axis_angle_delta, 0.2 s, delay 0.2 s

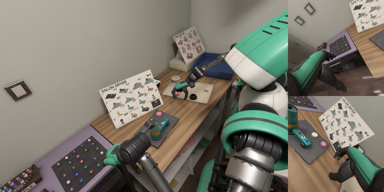R 457 -179 144, 0 0 -100, 99 15 0, 52, tips 15 13 125, 24 80 125, 6 80 126, -10 40 66, -22 39 60. L 445 429 278, 0 0 -100, -100 0 0, 96, tips 15 12 123, 21 -106 124, 4 -106 125, -13 -107 122, -28 -104 102. Base. Camera 164 602 799, 49 -64 -59, -84 -52 -15

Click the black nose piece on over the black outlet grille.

right position: -1.9 -9.6 -2.0; rotation: -0.05 0.11 0.99 3.2; gripper: 5.2; thumb: 0.0 0.0 0.0; index: 0.0 0.0 0.0; middle: 0.0 0.0 0.0; ring: 0.0 0.0 0.0; little: 0.0 0.0 0.0
left position: 0.0 0.0 0.0; rotation: 1.00 -0.04 -0.08 0.1
base: 0.0 0.0 0.0
